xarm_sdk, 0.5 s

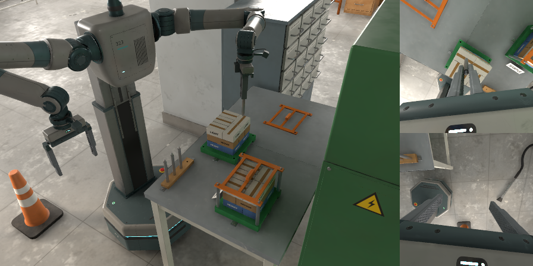R 382 -465 283, 0 0 -100, 0 -100 0, 128. L 544 270 286, 0 0 -100, 78 -62 0, 13. Base. Camera 1342 -755 1070, -58 54 -61, 71 71 -4
right.set_servo_cartesian([381.9, -465.3, 282.6, -179.8, 0.1, 0.0])
right.set_gripper_position(850)
left.set_servo_cartesian([543.8, 270.3, 286.2, 179.9, 0.3, 51.4])
left.set_gripper_position(84)
base.move(0.0, 0.0, 0.0)

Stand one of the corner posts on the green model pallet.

right.set_servo_cartesian([381.9, -464.9, 282.8, -179.9, 0.1, 0.0])
left.set_servo_cartesian([565.0, 333.3, 225.7, 179.8, -0.3, 57.0])
left.set_gripper_position(0)
